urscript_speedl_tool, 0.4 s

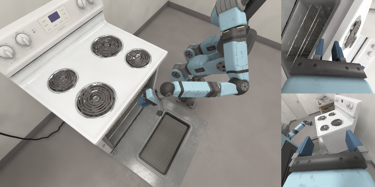R 366 354 1225, -72 13 -68, -68 4 73, 94. L 26 740 347, -73 66 -15, -67 -74 3, 26. Camera 1354, 3 87 48, 100 -3 0

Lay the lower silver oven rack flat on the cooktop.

speedl(in_tool([0.000, 0.000, 0.000, 0.00, 0.00, 0.00]), a=5) # right
rq_move(0) # right
speedl(in_tool([-0.027, -0.229, 0.141, 0.11, -0.24, -0.86]), a=5) # left
rq_move(166) # left
